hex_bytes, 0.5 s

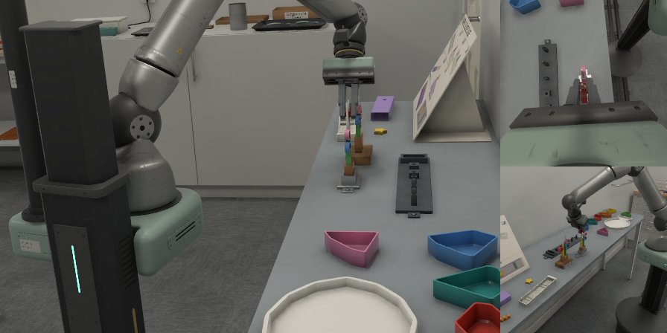R 184 421 1601, -11 83 -55, -98 0 20, 13. Base. Camera 582, -2 31 95, 100 7 0

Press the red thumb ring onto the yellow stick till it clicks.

66C7F6A51800800800FF9800800800
